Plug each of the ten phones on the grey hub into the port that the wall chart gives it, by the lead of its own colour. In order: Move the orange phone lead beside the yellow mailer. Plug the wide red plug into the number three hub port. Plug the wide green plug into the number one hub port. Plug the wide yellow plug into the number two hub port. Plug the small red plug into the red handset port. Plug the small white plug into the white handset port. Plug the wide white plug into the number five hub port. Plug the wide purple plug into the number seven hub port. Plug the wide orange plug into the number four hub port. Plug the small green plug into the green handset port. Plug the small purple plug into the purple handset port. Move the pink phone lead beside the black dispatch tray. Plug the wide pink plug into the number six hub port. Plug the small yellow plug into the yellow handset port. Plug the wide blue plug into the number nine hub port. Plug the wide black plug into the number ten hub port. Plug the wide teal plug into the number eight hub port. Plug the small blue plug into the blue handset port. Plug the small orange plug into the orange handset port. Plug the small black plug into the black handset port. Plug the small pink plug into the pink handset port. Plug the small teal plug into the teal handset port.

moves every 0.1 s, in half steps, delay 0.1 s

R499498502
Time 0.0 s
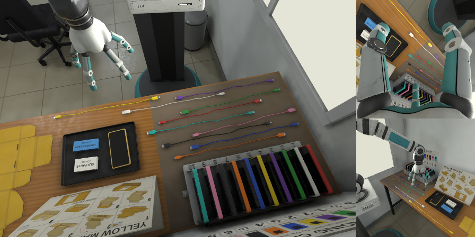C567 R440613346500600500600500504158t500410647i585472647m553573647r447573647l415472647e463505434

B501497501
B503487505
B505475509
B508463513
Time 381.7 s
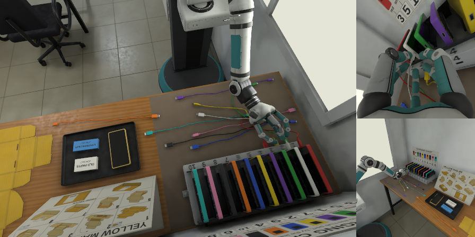C567 R591668303551510415508598517035t500474647i524492646m515521647r485520646l475492646e542584422

R461478518
R476484512
R491494504
hold
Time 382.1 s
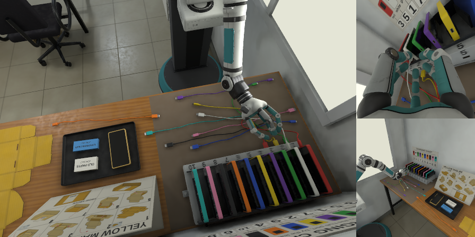C567 R584665305551510415508598517035t500474647i524492646m515520647r485520646l476492646e539581424

hold
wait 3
R496496501
hold
hold
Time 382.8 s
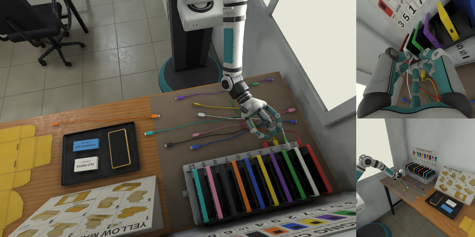C567 R584665305551510415508598517035t500474647i524492646m515520647r485520646l476492646e539581424

hold
R488488519498492509500t500496500i503499500m502503500r498503500l497499500
R477480541494480518500t500493500i507497500m504506500r496506500l493498500
R466470562488468528500t500490500i510496500m506509500r494508500l490497500
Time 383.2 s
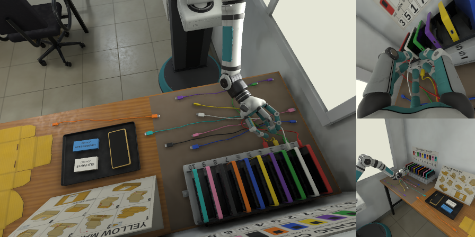C567 R583663308554512417503599516038t500473647i525492646m516521647r484522646l475491646e538580425

R463468575484460537500t500489500i511496500m507510500r493510500l489497500
R473470575480450546500t500489500i512496500m507510500r493510500l489496500
R489478571478440551500t500491500i510497500m506508500r494509500l490497500
R496482567476436551500t500494500
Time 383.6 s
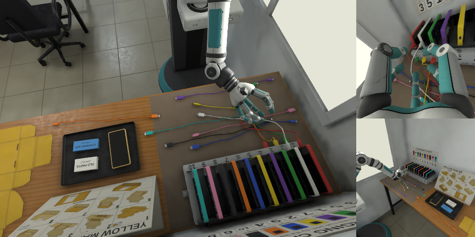C567 R578657326576524440467594495067t500458647i539487646m524533647r476533646l461487646e527570435

R497484565474436554500r498503500
R501486564474436554500
R507488560476436553500
R511492555478436553500
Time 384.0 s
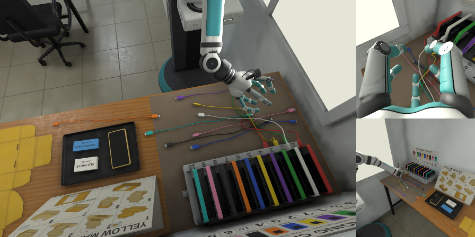C567 R579655340583548471444571457073t500455647i543486646m526536647r474536646l457486646e526565440

R515494554478434553500
R515496554477436555500
R516496556477436555500
R518496555478436555500
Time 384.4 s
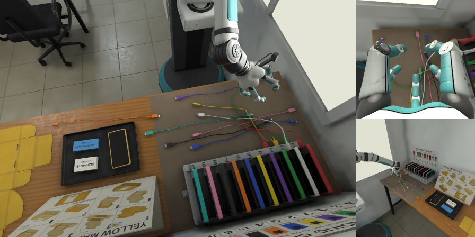C567 R582656352565576496452538421073t500455647i543486646m526536647r474536646l457486646e530562445

R517498551480436554500
R516498548482440552500
R515498544483444547500
R513500538485452539500
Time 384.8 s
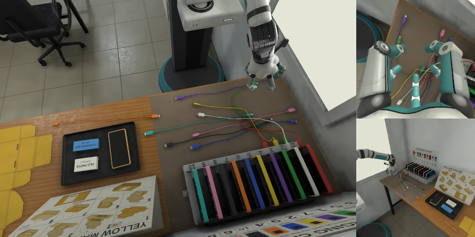C567 R584656363531595506483512402073t500455647i543486646m526536647r474536646l457486646e537560450

R512500532487462532500
R507500527490470527500
R505498521493478520500
R501498512497488511500
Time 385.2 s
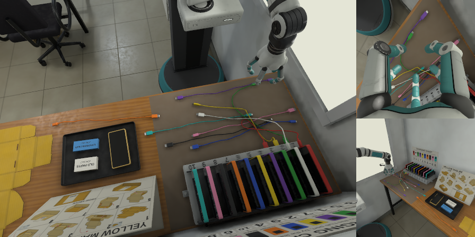C567 R586657368510599503505503400073t500455647i543486646m526536647r474536646l457486646e541559454

hold
hold
R499498502500500500500
hold
R499488502e501492498
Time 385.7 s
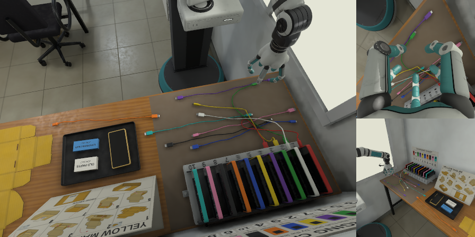C567 R586657369508600503507503400073t500455647i543486646m526536647r474536646l457486646e541559454

R498472500e501476498
R498458500e500462500
R499450502e500458500
R499448502e500458502
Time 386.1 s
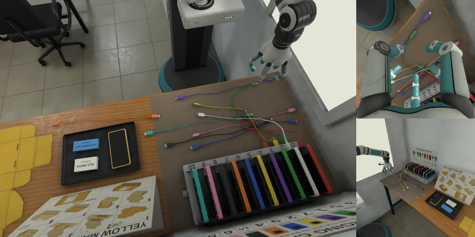C567 R586650369508600503507503400073t500455647i543486646m526536647r474536646l457486646e541552454

R498452500e500460500
R498458500e500460498
R496458501e500460498
R497464503e501460498
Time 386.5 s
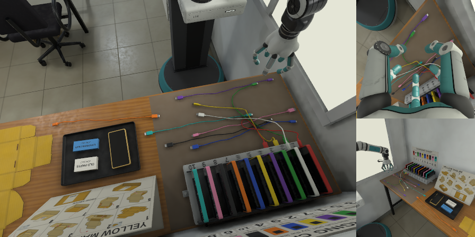C567 R586640369508600503507503400073t500455647i543486646m526536647r474536646l457486646e541543455

R499478502e503470495
hold
hold
R496498501
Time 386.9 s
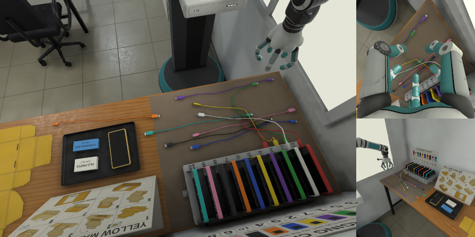C567 R586637369508600503507503400073t500455647i543486646m526536647r474536646l457486646e541539454

hold
hold
B501498500
B504491500
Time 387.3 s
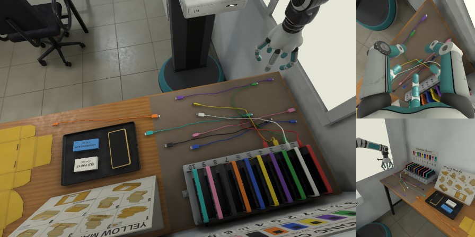C567 R586637369508600503507503400073t500455647i543486646m526536647r474536646l457486646e541539454

B509482500
B513473500
B517465500
B521457500
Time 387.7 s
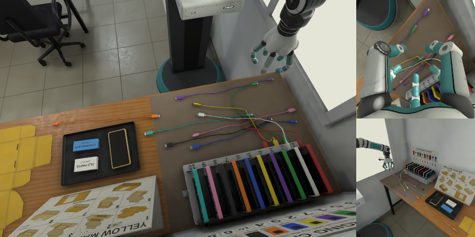C567 R580637364508600503507503400073t500455647i543486646m526536647r474536646l457486646e535539449

B524451500
B526447500
R499498502 B528443499
B529440499
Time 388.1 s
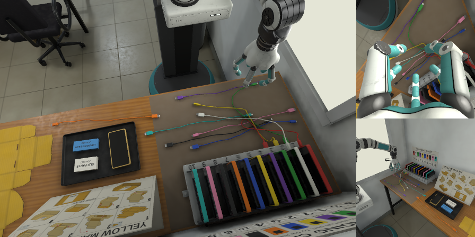C567 R559637348508600503506503400073t500455647i543486646m526536647r474536646l457486646e511539431

B530439500
B530439500
B529440500
B527443500
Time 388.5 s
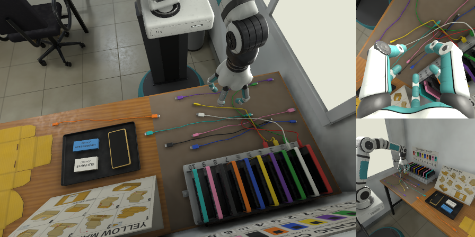C567 R535637329508600503506503400073t500455647i543486646m526536647r474536646l457486646e488539413

B525448500
B523453500
B520459500
B516467499
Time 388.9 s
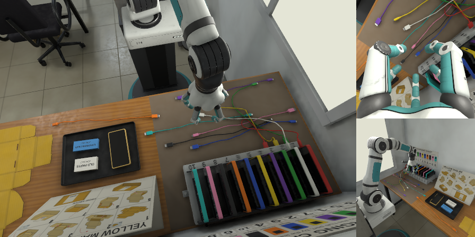C567 R515637314508600503506503400073t500455647i543486646m526536647r474536646l457486646e469539399

B512475499
B508484500
B504493500
hold
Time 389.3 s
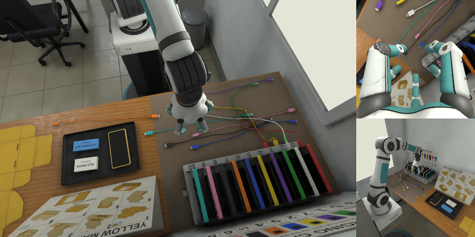C567 R507637308508600503506503400073t500455647i543486646m526536647r474536646l457486646e462539393

hold
hold
hold
R502506508498484500500
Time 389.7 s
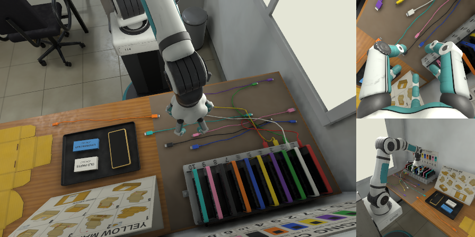C567 R507637308508600503506503400073t500455647i543486646m526536647r474536646l457486646e463539393

R508514517496466499500
R516524525494448499500
R519532528494432499500
R523538534491420498500
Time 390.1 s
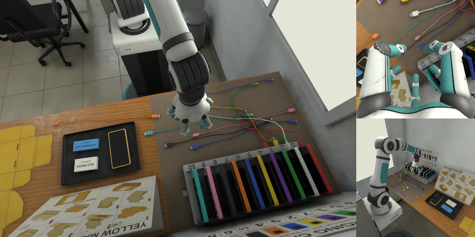C567 R509640311507600502529500404073t500455647i543486646m526536647r474536646l457486646e463539394

R525540535491416498500
R528540536489416499500
R527542535489414499500
R527542533492414500500
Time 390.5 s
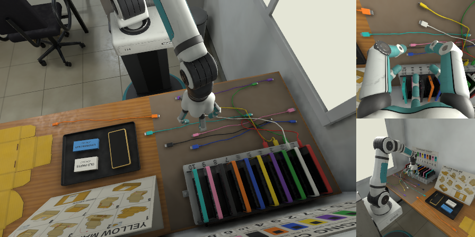C567 R515649318507600500579494440073t500455647i543486646m526536647r474536646l457486646e466539396

R528542530492414500500
R530542532491414498500
R527542533491414498500
R518548533489414499500
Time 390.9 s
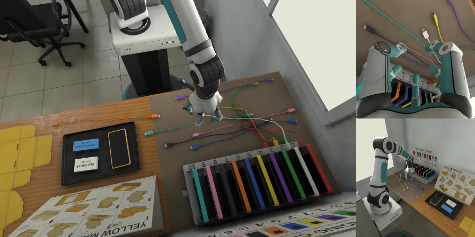C567 R523660325508600498599492509073t500455647i543486646m526536647r474536646l457486646e470540395

R511554534489416499500
R500556533491422498500
R495554530493430498500
R492546527494442499500
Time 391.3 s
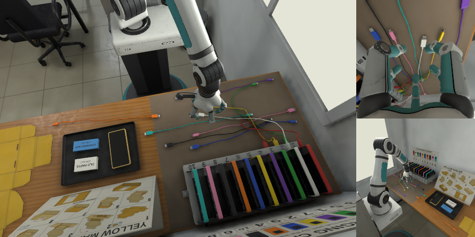C567 R525671331510599497580494560073t500455647i543486646m526536647r474536646l457486646e473541394

R493536520494456499500
R495524514496472499500
R496512509498484500500
R497504505500492500500
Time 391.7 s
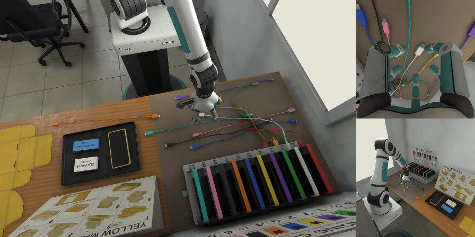C567 R525680336511599497553496585073t500455647i543486646m526536647r474536646l457486646e475543393

hold
hold
hold
hold
R509510502500494500500
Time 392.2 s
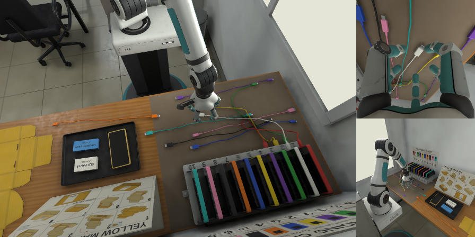C567 R525680336511599498551496586073t500455647i543486646m526536647r474536646l457486646e475543392

R521524503500488498500
R521526503500490498500
R515518501500492500500
R506518501
